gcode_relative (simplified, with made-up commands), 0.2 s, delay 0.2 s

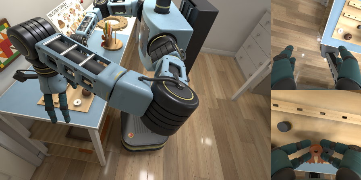R 442 -65 819, 0 1 -100, -9 -100 -1, 18, tips 19 -17 109, 19 17 109, -19 19 110, -19 -18 110. L 420 344 1073, 0 0 -100, 0 -100 0, 112, tips 19 66 131, 19 -66 131, -19 -66 131, -19 66 131. Base. Camera 258 643 1468, -13 -64 -75, -99 11 8

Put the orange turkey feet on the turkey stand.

T1 G91 G1 X6.4 Y-16.4 Z0.3 A0.0 B-0.1 C8.1 S18.6
T1 M100 (middle) 0.0 -1.0 -0.1
